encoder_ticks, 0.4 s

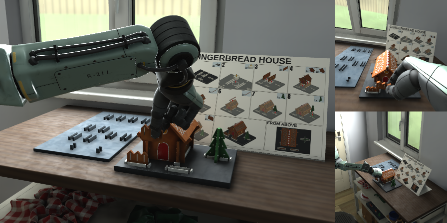R joints 59 7 95 41 -84 -29, 456 -295 122, 15 40 -90, 94 -33 1, 0, tips 20 46 148, 22 66 150, 8 54 76, -14 51 67. Torso joints 837. Base. Camera -195 -501 351, 93 27 -26, 28 -96 2
2717,2122,3125,2512,1092,1717,0,20,46,148,22,66,150,8,54,76,-14,51,67,837,0,0,2048

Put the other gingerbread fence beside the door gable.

2741,2244,2889,2554,1095,1535,0,21,56,145,24,56,147,8,53,76,-14,51,68,837,0,0,2048
